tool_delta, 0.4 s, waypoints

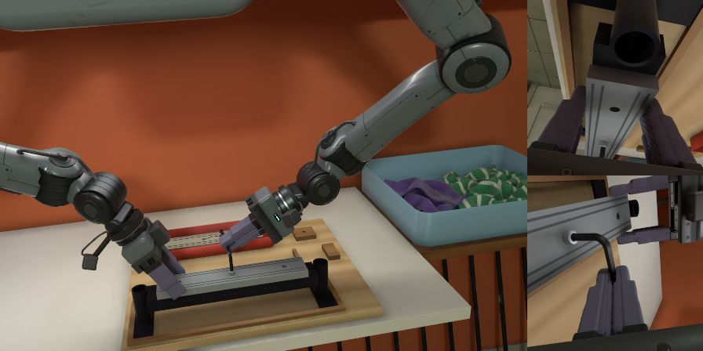R -96 456 843, -86 48 -17, -47 -88 -11, 5. L -191 495 779, 49 87 8, -17 0 98, 54. Base. Camera 590, -2 36 93, 100 6 0

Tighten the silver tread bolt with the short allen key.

R502494491501478513495 L499502500499499500490 B500500500
